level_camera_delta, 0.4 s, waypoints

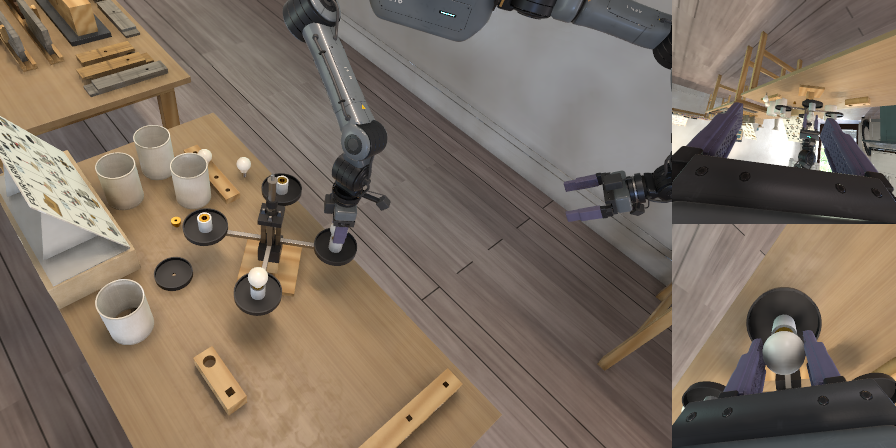R 122 925 731, -1 100 0, 2 0 -100, 46. L 679 796 777, -76 62 20, -26 0 -97, 94. Base. Camera 1145, 10 77 63, 99 -12 0

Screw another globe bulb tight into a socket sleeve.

R500500500500526500487 L500500500500500500501 B500500500
